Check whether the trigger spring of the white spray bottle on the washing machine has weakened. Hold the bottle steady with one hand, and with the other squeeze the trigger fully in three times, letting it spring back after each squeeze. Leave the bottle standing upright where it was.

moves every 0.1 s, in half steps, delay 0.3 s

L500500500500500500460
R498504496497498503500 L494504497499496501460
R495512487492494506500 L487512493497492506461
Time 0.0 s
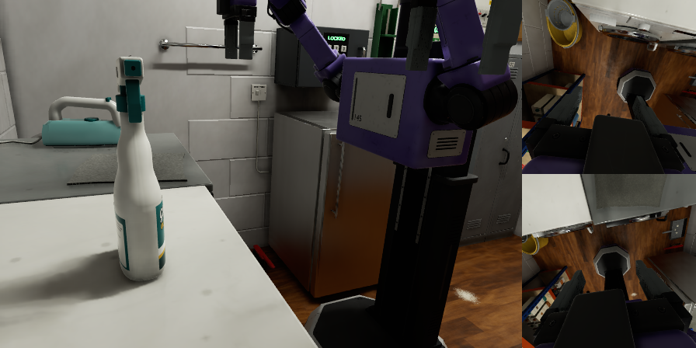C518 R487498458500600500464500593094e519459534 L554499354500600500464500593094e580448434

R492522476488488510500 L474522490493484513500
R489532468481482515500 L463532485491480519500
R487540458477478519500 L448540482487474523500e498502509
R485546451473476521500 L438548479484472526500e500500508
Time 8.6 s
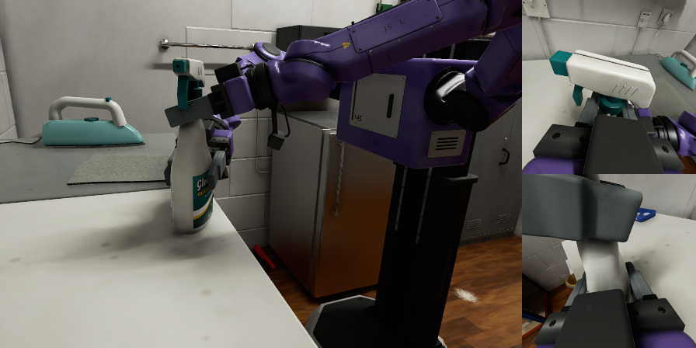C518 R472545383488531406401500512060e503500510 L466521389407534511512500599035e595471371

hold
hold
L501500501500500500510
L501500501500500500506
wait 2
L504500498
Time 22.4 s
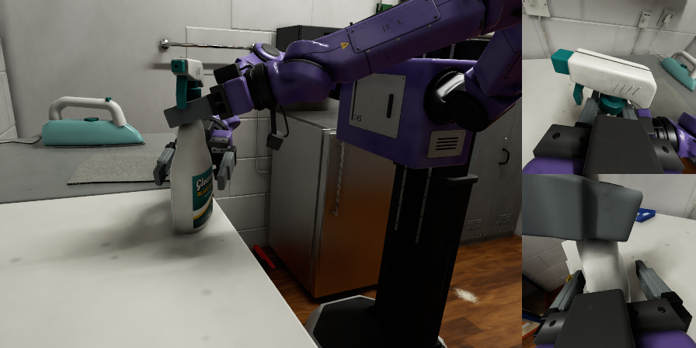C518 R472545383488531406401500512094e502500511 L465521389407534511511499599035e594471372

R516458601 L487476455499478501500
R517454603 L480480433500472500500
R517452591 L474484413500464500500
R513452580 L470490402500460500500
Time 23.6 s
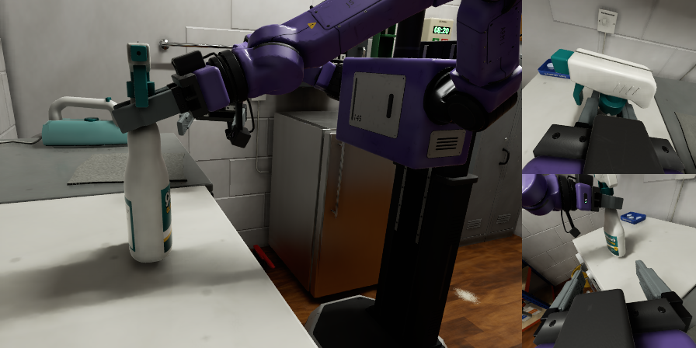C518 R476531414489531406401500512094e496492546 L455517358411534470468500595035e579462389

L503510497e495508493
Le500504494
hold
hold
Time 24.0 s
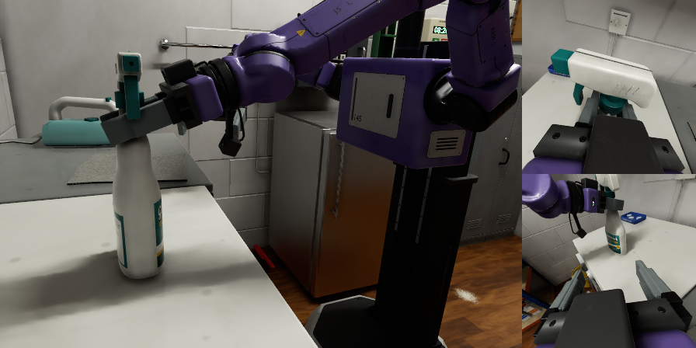C518 R476530414489531405401500512094e497492546 L454520352414534462459500591035e574463392

hold
hold
hold
R503498503
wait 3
L501498501500500500510
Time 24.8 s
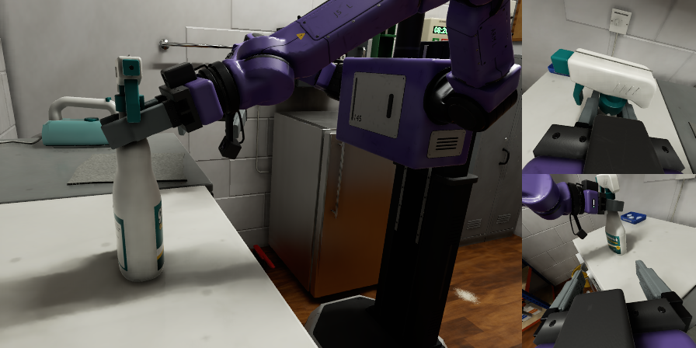C518 R476530414489531406401500512094e497492546 L454521352414534462459500591035e574463391

L501498501500500500506
R501498501
L501504501
hold
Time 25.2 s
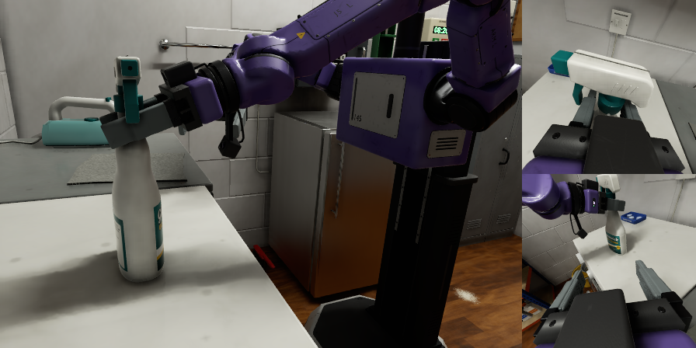C518 R476530414489531405401500512094e497492546 L454520352414534462459500591045e574463391

L507500504
L517494508
L530488514
L543482518
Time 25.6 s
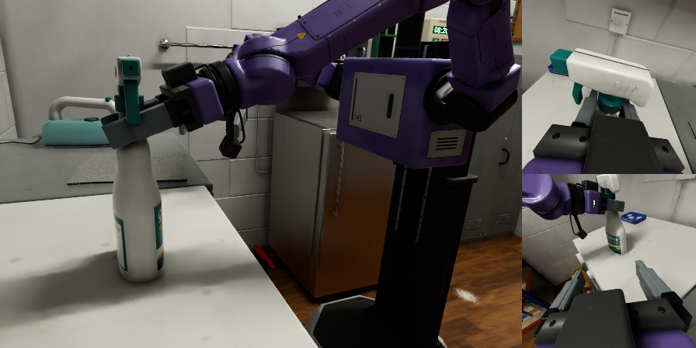C518 R476530414489531405401500512094e497492546 L454521352414534462459500591041e574463391

L556476524
L569470531
L581462536
L587456539499500499540
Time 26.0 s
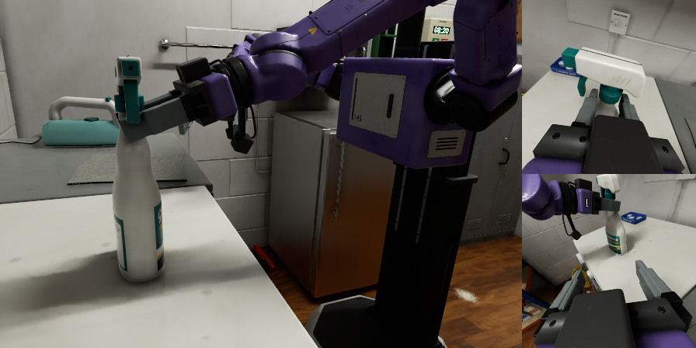C518 R476530414489531405401500512094e497492546 L459519354414534462459500591041e578461391

L582452537499500499540
L571452532500500500540e577462535
L552460523501500499513e567482507
L532468516501500501500e567518448
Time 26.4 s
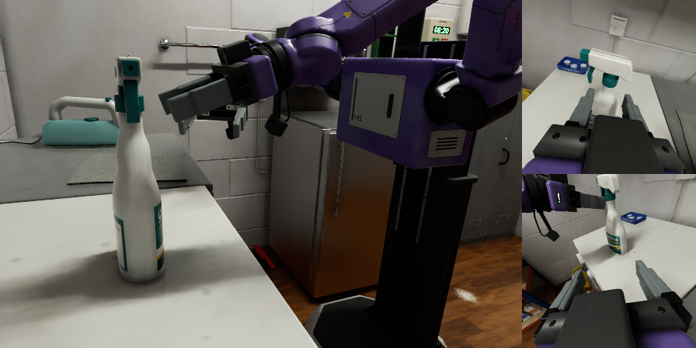C518 R476530414489531405401500512094e497492546 L472512360414534462459500591068e589453394

L520476510500500500500e566556395
L513486504e551558403
Le530540441
hold
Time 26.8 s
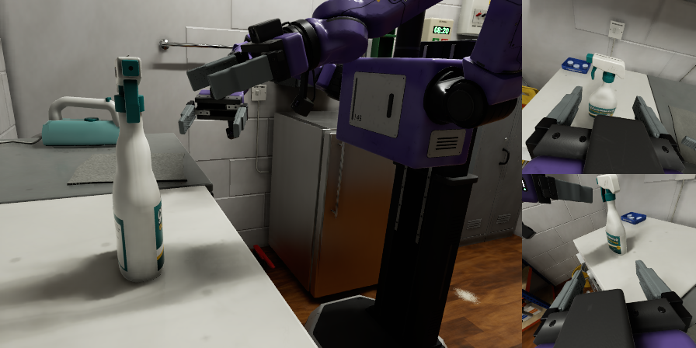C518 R476530414489531405401500512094e497492546 L481506365414533462459500591094e602449395

hold
hold
hold
hold
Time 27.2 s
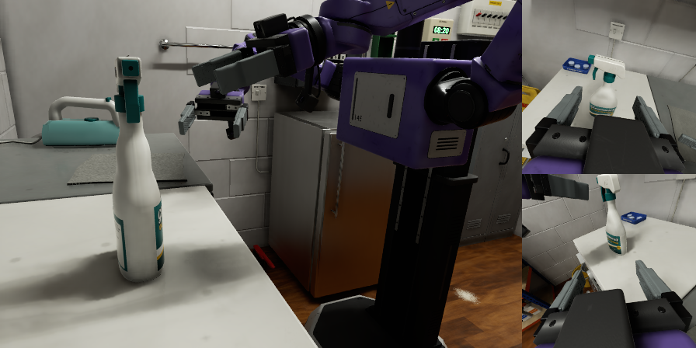C518 R476530414489531406401500512094e497492546 L482505364414534462459500591094e608457383

hold
hold
hold
hold
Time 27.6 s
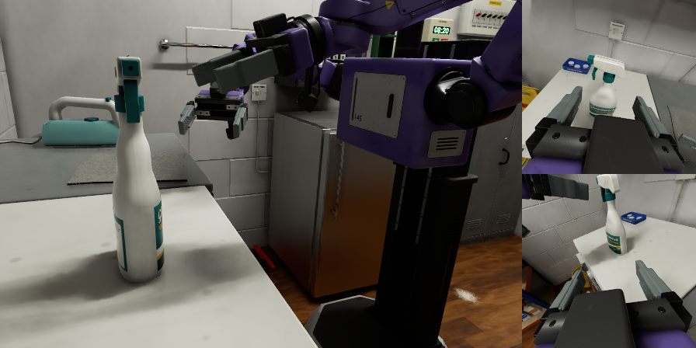C518 R476530414489531405401500512094e497492546 L482504365414534462459500591094e608457383

hold
hold
hold
hold
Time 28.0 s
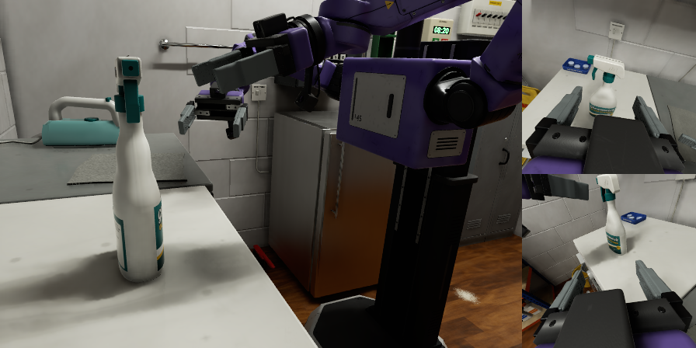C518 R476530414489531405401500512094e497492546 L482504365414534462459500591094e608457383

hold
hold
hold
hold
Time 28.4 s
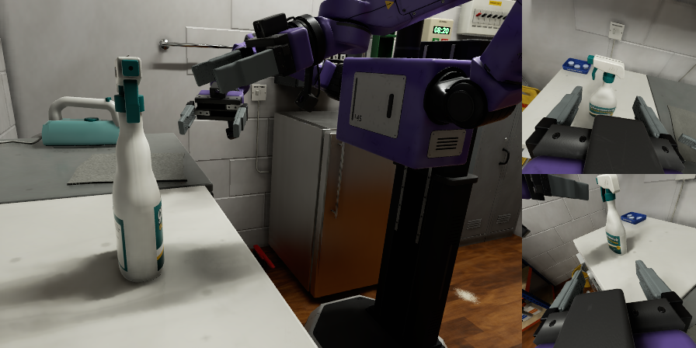C518 R476530414489531405401500512094e497492546 L482504365414534462459500591094e608457383

done
